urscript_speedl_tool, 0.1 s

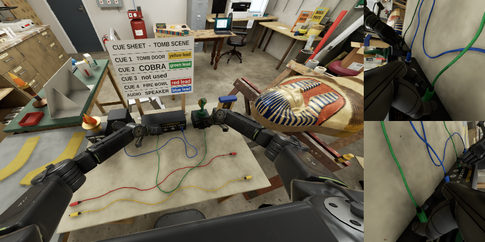R 143 645 497, 5 86 51, -95 20 -23, 14, tips 14 21 104, 13 59 105, 6 37 57, -9 34 51, -18 33 46. L -154 641 444, -11 85 51, -99 -4 -14, 15, tips 14 -20 104, 13 -58 105, 5 -37 58, -9 -35 50, -18 -34 46. Base. Camera 682, 0 76 65, 100 0 0

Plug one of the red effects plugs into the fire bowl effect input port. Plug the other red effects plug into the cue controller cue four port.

speedl(in_tool([0.000, 0.000, 0.000, 0.00, 0.00, 0.00]), a=5) # right
rq_move(209) # right
set_thumb([0.000, 0.000, 0.000]) # right
set_index([0.000, 0.000, 0.000]) # right
set_middle([0.000, 0.006, 0.017]) # right
set_ring([0.001, -0.002, 0.017]) # right
set_little([0.000, 0.000, 0.000]) # right
speedl(in_tool([0.000, 0.000, 0.000, 0.00, 0.00, 0.00]), a=5) # left
rq_move(209) # left
set_thumb([0.000, 0.000, 0.000]) # left
set_index([0.000, 0.000, 0.000]) # left
set_middle([0.000, -0.004, -0.019]) # left
set_ring([0.000, 0.000, 0.000]) # left
set_little([-0.009, -0.012, -0.006]) # left
set_base([0.000, 0.000, 0.00])
